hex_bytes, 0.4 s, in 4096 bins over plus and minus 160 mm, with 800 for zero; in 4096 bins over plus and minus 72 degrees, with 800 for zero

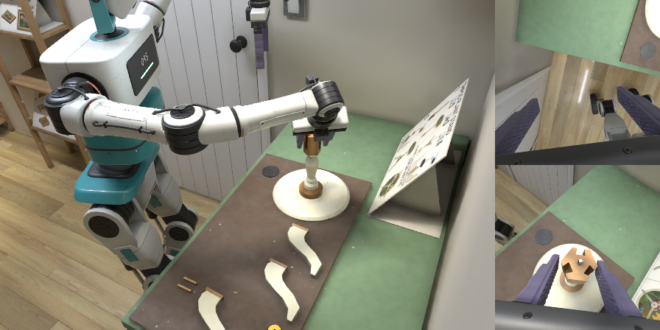R 129 645 896, -2 83 56, 100 0 5, 60. L 10 554 1279, 0 100 0, -14 0 -99, 128. Base. Camera 1652, -5 62 78, 100 8 0

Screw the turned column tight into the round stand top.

8347F97A37FD62E7FE882800800800800800800000800800800
